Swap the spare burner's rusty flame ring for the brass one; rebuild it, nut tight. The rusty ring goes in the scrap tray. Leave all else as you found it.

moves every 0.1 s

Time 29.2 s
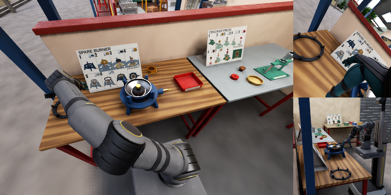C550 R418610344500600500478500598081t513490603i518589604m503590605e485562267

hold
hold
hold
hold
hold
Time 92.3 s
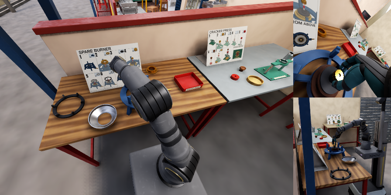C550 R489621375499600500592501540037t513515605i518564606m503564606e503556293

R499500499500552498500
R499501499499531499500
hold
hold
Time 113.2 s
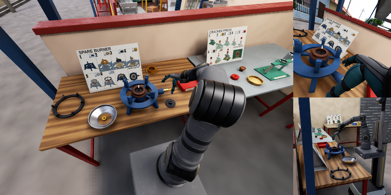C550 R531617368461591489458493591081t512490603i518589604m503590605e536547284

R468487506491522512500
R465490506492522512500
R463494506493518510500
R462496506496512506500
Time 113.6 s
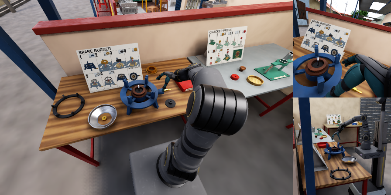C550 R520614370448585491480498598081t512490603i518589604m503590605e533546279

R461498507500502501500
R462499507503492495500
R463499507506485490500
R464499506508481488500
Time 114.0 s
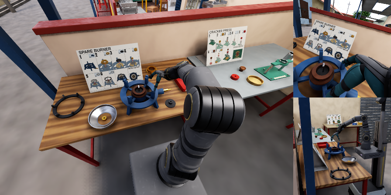C550 R508614372453588490473496596081t512490603i518589604m503590605e532546279

R464499506509479487500
R465499506509479487500
R466501506508479487500
R469503506508479487500
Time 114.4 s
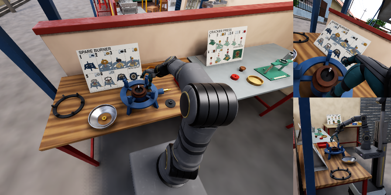C550 R498614373468594490451493587081t512490603i518589604m503590605e531546283

R472507505508479486500
R475510504509478486500
R479514503509479487500
R483518502508479487500
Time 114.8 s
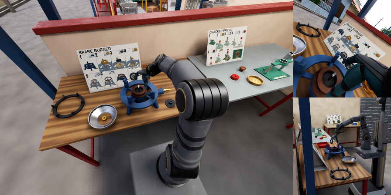C550 R491617375485599493432495573081t512490603i518589604m503590605e529548287

R488519501508481488500
R491520501507483489500
R495517500506486492500
R497514500504490494500
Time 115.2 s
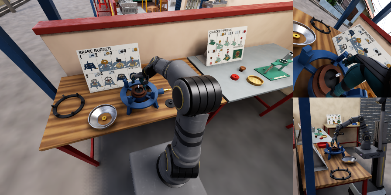C550 R488623375497600499419498559081t512490603i518589604m503590605e528549291

R499509500502493496500
hold
hold
R500501500
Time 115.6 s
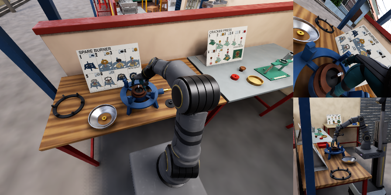C550 R488625375500600500417500555081t512490603i518589604m503590605e528549292

hold
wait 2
R500509501
R500517501
R500522501
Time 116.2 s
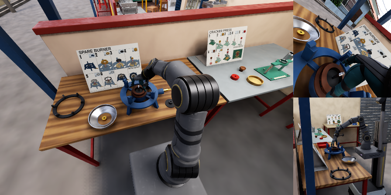C550 R488627375500600500417500556081t512490603i518589604m503590605e528550293

R501521500
R501514500
hold
hold
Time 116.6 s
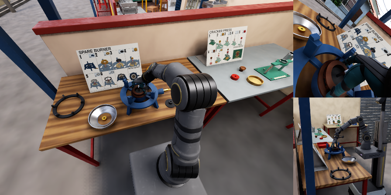C550 R488632375500600500417500555081t512490603i518589604m503590605e528551295

hold
hold
Rt500506501i499495501m501497500
Rt500508501i499492501m501495500
Rt500508501i500496501
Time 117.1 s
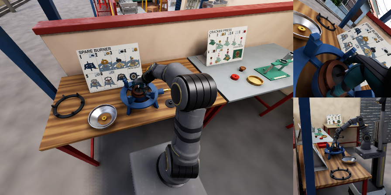C550 R488633375500600500417500555081t513493604i518586605m504587605e528551295

Rt500501501i500499501m500495500
Ri500500501m499500500
Rt501519502i499486502m500495500
Rt501537500i499474502m500490501
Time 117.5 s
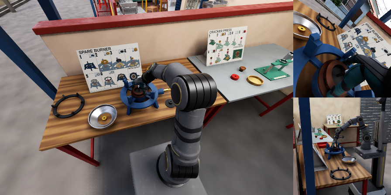C550 R488632375500600500417500555081t513493604i518587605m503585605e528551295

Rt502550494i499466500m500484500
hold
hold
Ri498468500
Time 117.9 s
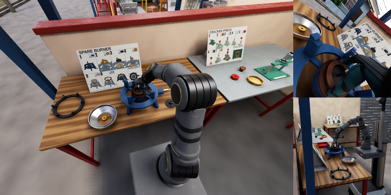C550 R488633375500600500417500556076t513496604i518584605m503584605e528551295

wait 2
R501498501
R500495501
R500492501
R500486501
R501476500501502500500
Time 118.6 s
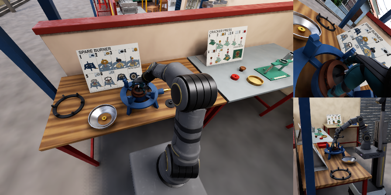C550 R488631375500600499417500556076t512496604i518584605m503584605e528550294

R504465502501505500500
R512453505500510500500
R523448510500514500500
R539455516500517500500t503546494m502484500
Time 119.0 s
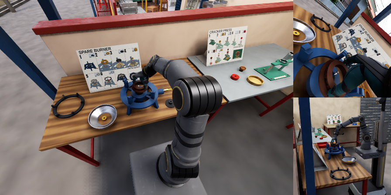C550 R491620376500600500422500562076t512496604i518585605m503585605e528548289

R553467522500518500500
R562481526500518500500
R567490528500517500500
R569495529500516500500
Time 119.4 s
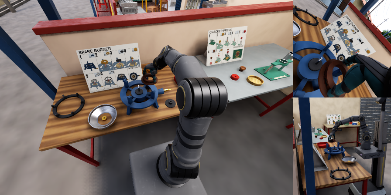C550 R508612383500600500435500576076t512496604i519585605m504585605e530548289

R570497529500516500500
R570498529500516500500
R569498529500516500500
R569498529501516499500
